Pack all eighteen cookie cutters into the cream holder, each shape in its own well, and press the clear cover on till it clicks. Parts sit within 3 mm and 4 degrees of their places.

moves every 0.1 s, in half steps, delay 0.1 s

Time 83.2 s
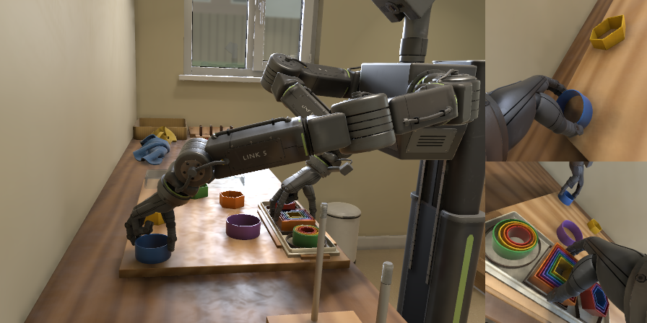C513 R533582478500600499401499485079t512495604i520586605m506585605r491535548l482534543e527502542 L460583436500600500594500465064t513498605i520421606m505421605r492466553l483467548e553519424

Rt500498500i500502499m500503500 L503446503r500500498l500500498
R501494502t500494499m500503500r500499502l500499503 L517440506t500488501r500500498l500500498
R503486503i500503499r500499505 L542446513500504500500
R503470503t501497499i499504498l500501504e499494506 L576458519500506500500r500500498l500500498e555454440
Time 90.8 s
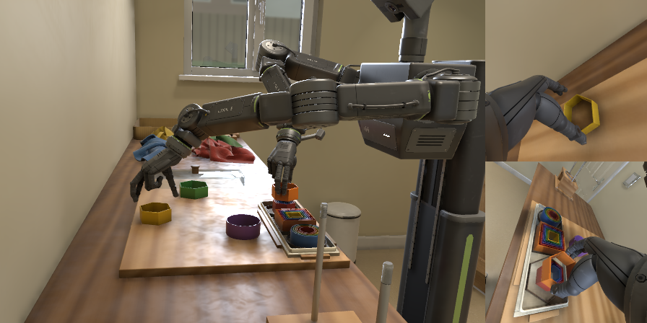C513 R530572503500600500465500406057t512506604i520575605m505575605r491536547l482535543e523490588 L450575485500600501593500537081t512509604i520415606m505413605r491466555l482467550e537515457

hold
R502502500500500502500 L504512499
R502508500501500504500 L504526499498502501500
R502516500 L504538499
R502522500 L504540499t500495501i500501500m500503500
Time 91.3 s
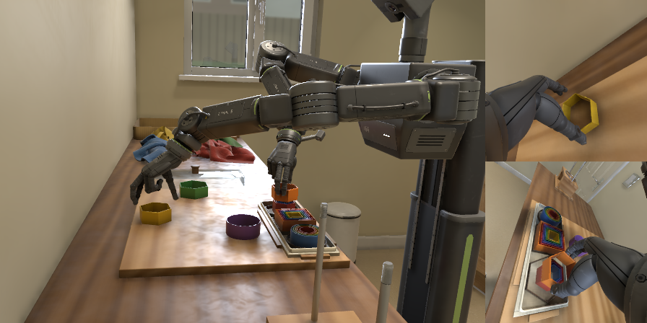C513 R529573503499600500465500406057t512506604i520575605m505575605r491536547l482535543e523491588 L450577485500600500593500537081t512509604i520415606m505413605r491466555l482467550e537516457

R502528500 L504534499500500500500t500489501i500506500m500508500
R502532500e494526490 L502522499t500487500i500509499m500512500
R502534499t501513500m499492500 Lt500490500m500511500
R502534499 Lt500501500i500497499m500501500
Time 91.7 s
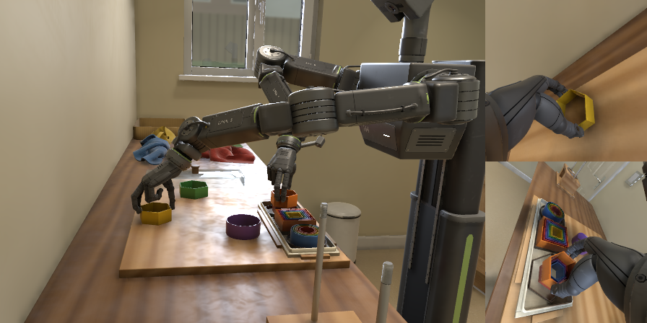C513 R529577503498600501465500406057t512506604i520575605m505575605r491536547l482535543e522495588 L450582485500600500593500536067t512500604i520421605m505421605r491466555l482467550e537519458

R502528500 Lt500495501i500499501m500501500
R502520500t501510500i500497501m500494500 Lt501490501i500502501m500503500r500500498l500500498
R502512500t500503500i500499500m500498500 Lt501486501i500505501m500506500l501500498
R502508500t500499500i500501500m500501500 L504498501r500500498
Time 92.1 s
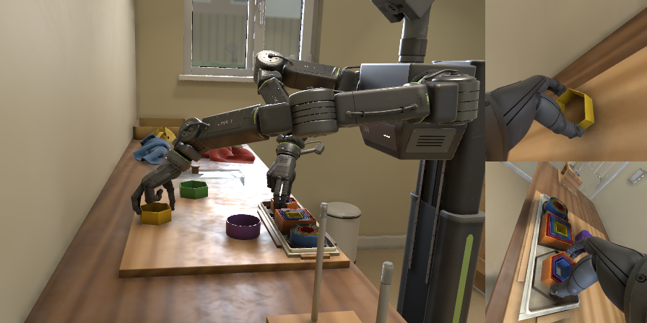C513 R529582503498600501465500406057t513506605i520576606m505575606r491536547l482535543e521499587 L450583485500600500593500536067t513499605i520420606m505421605r491466554l482467549e537520458

Rt499499500m500501500 L504490501i500505501m500508500r500500498l501499498
Rt500498500i500502500m500502500 L504478501t500488500r500500498
R502492500t500498500i500503500m500503500 L502458499r500500498l500500498
R502480500t500494500i500506500m500505500r500499501l500500501 L507442498r500500498l500500498
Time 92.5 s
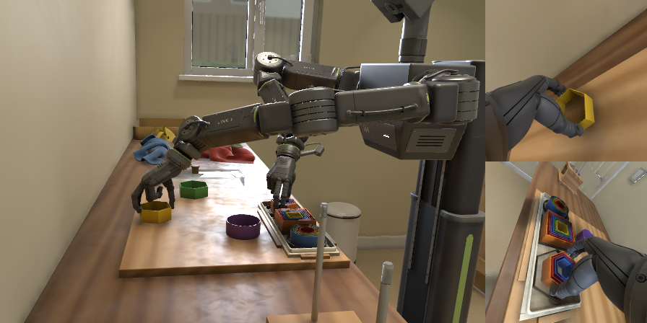C513 R529583503498600501465500406061t512503605i520577605m505577606r491536547l482535543e521500587 L450581485500600500593500536066t513499605i520420606m505421605r491466552l482466546e537519458

R504460499t500494500i500504500r500499504l500499503 L529444493500502500500e507460458
R500448502r500499503l500499502 L559456488500504500500r500500498l500499498e514454431
R483450510r501498503l501498504 L594470481500506500500
R459460523t500496500i500503500m500504500r500499504l500500503 L622478476500508500500r500499498
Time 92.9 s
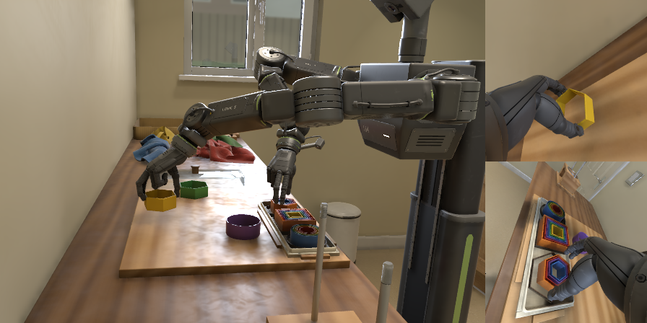C513 R529577503498600500465500406072t512497605i520582605m505581606r491535550l481534545e521495587 L455573484499600499594501535066t513499605i520421606m505421605r491466550l482466544e538513452

R430472538t500492499i500506500m500508500 L638482476500508498500
R407478550500498498500i500506499r500501503l500500501e524456541 L648484480500510498500e554468394
R393484561r500500502l501500501e522472543 L650486487501510496500r500499498l500499499e556472411
R385488563e519488548 L653490492501510496500e553472421
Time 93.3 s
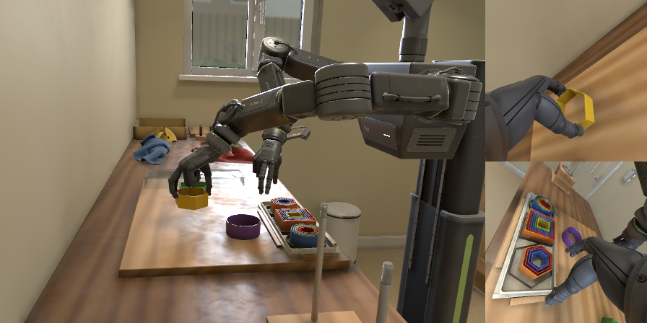C513 R518572509499600501465501406081t512490603i520588605m505589606r492534554l481534548e524488592 L475570480498600499595502531066t513499605i520421606m505421605r492465548l482466544e545507434

R382490565498498501500l500500501e513518553 L653490500501508496500e547462438
R382494565e507552562 L652492510500508498500e540450459
R382498565500496500500e503572561 L649494524500508498500e524436486
R384502567500496500500e502578548 L645498537499510496500e508434508
